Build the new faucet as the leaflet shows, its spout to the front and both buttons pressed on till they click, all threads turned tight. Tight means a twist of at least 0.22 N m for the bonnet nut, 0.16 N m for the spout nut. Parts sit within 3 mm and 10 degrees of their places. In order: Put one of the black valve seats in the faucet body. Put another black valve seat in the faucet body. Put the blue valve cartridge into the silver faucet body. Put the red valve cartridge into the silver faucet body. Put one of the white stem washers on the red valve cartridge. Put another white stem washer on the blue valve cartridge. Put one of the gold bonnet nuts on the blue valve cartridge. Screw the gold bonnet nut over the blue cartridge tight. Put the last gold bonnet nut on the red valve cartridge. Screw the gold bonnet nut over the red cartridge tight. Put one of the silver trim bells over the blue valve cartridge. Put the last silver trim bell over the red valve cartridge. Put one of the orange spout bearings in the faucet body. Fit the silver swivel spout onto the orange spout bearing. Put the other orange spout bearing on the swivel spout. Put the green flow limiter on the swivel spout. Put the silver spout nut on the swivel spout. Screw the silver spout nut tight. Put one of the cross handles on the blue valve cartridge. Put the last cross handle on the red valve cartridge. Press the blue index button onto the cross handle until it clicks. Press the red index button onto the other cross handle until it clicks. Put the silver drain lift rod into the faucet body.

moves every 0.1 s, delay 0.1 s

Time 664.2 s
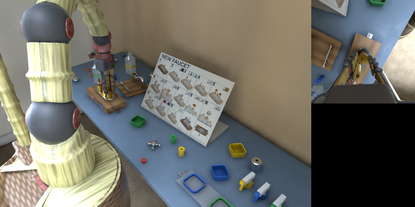C536 R439679525500600500454500411032e437534450

R499498499501505500500
R499498499501507500500
R500498499500506500500
hold
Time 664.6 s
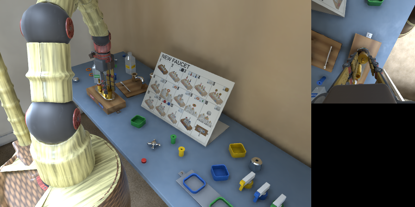C536 R439679525500600500449500414033e437534450

hold
R500498499500505501500
R500498499500507501500
R500498499501506500500
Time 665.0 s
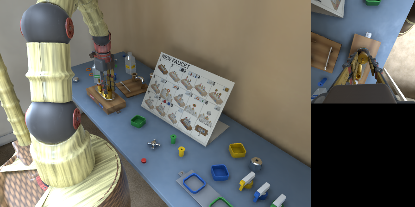C536 R439679525499600500445499417033e437535450

hold
hold
R500498499500504500500
R500498499500507500500
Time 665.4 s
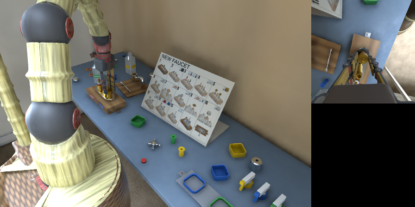C536 R439679525500600500443500418032e437534450

R500498499500507500500
hold
hold
R500498499501514500500
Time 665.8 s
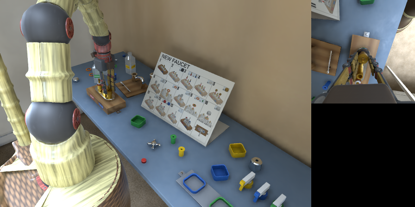C536 R439679525500600500438500421032e437535450

R500498499501526500500
R500498498500526500500
R500498498500519500500
R500498498500513500500
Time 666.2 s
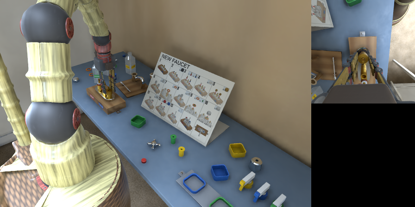C536 R439679525500600500419500441033e437534450

R499498499500508500500
hold
hold
hold
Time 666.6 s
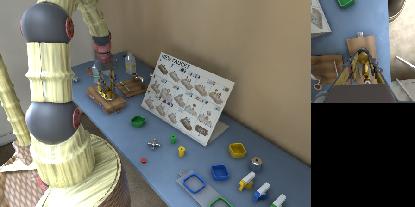C536 R439679525500600500414500448032e437534450

R500498499501503500500
R500498499501505500500
hold
hold
hold
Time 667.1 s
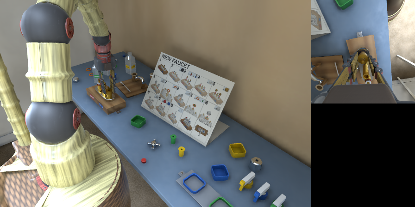C536 R439679525500600500413500451032e437534450

R500498499500501500510
R500498499500501500506
hold
hold
R500498498500501500500
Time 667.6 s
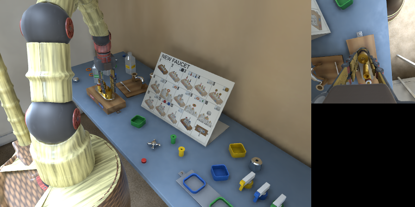C536 R439679525500600500412500452040e437534450

hold
hold
hold
R500493499
R501485499
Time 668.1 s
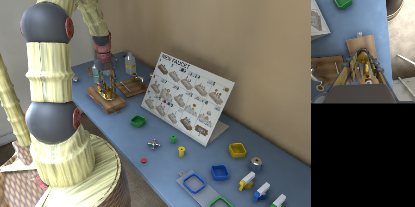C536 R439679525500600500412500453039e437534450

R506474501500496500500
R514467503500489500500
R524465507500483500517
R531469509500481500500
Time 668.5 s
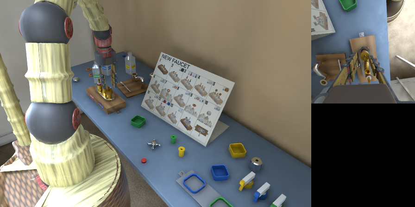C536 R441670526500600500415500447039e438530446

R536475511500480500500
R538479512500480500500
R540483513500480500500
R540485513500481500500
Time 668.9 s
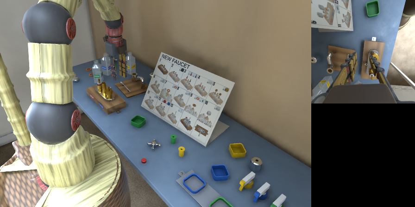C536 R455660530499600501433500426043e445528445

R541486513500480499500
R541486513500480499500
R540489513500481499500
R538493512500482500500
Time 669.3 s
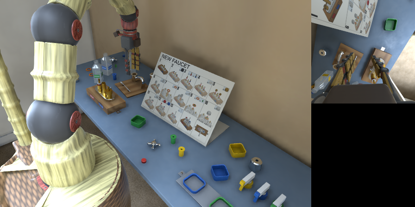C536 R472655536499600500456500410055e452530448

R531499509500485500500
R520505506501491500500
R509507501501496499500
R502504499
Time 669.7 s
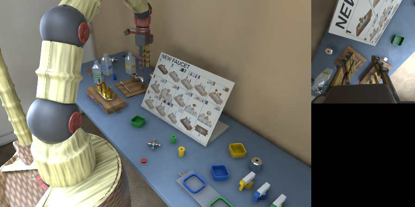C536 R485655541499600500475500403056e459535451

hold
R499498498500500500500
hold
hold
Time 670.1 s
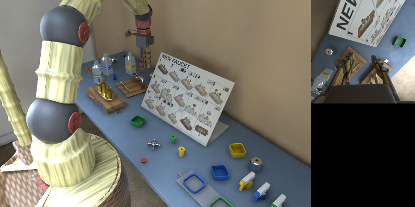C536 R485656541499600500476500403055e459536451

hold
B500503500
B500509500
B501516500
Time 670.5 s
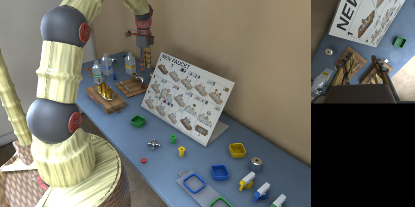C536 R485656541499600500476500403056e459536452

B501523500
B501530500
B501536500
B501542500
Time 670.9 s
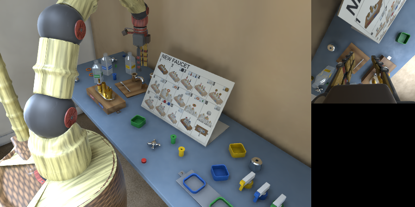C536 R480656548499600500476500403055e453536459

B501547500
B501552499
B502556499
B502560500
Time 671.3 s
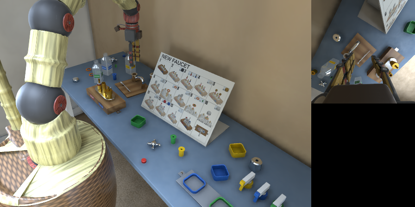C536 R469656562499600500476500403055e442536473

B502563500
B502565500
B502566499
B502566500
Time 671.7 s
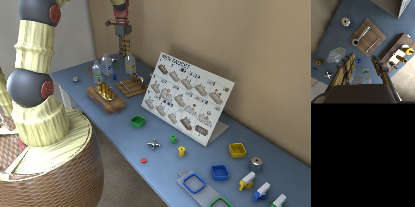C536 R453656582499600500476500403055e427536492

B502566500
B502566500
B502565499
B502562499
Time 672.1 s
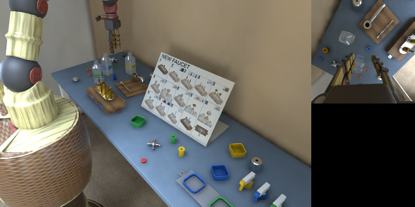C536 R437656602499600500476500403055e411536513

B502559500
B502555500
B501550500
B501545500
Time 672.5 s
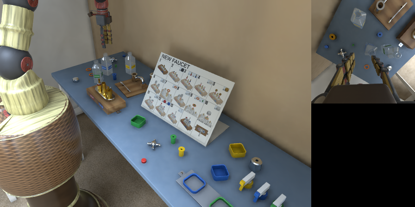C536 R422656621499600500476500403055e396535532

B501540500
B501534500
B501528500
B501521500
